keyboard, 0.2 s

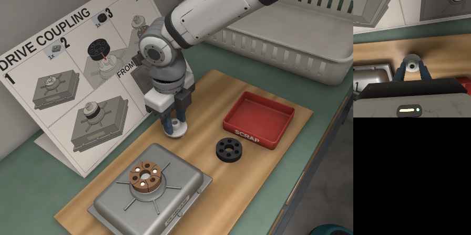R -56 556 488, 0 100 0, 63 0 78, 35. Camera 1442, -7 74 67, 100 9 0

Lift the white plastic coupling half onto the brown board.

> r7 z35
